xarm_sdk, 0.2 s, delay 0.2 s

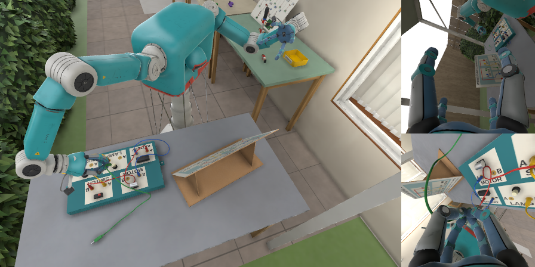R 68 -654 207, 45 60 -66, -83 55 -7, 2, tips 0 -11 120, 4 0 121, 0 5 122, -13 0 121. L 455 88 431, -28 -96 -7, -86 28 -42, 126, tips 0 73 123, 73 0 123, 0 -73 123, -73 0 123. Base. Camera 526 -816 880, -25 54 -80, 89 45 3
right.set_servo_cartesian([68.4, -654.3, 207.4, -173.9, 48.3, -119.0])
right.set_gripper_position(16)
right.move_thumb(0.0, -10.6, 119.9)
right.move_index(4.0, 0.0, 121.0)
right.move_middle(0.0, 5.1, 122.0)
right.move_ring(-13.4, 0.0, 121.2)
left.set_servo_cartesian([454.6, 88.4, 430.7, -99.4, -64.8, 172.4])
left.set_gripper_position(850)
left.move_thumb(0.0, 72.7, 123.1)
left.move_index(72.8, 0.0, 123.1)
left.move_middle(0.0, -72.8, 123.1)
left.move_ring(-72.8, 0.0, 123.1)
base.move(0.0, 0.0, 0.0)

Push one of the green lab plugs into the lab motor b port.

right.set_servo_cartesian([56.7, -627.0, 187.7, -151.0, 39.0, -130.2])
right.set_gripper_position(0)
right.move_thumb(0.0, 0.4, 112.9)
right.move_index(-18.0, 0.0, 104.0)
right.move_middle(0.0, -18.9, 103.0)
right.move_ring(7.6, 0.0, 107.2)
left.set_servo_cartesian([454.6, 88.8, 430.8, -99.4, -64.7, 172.4])
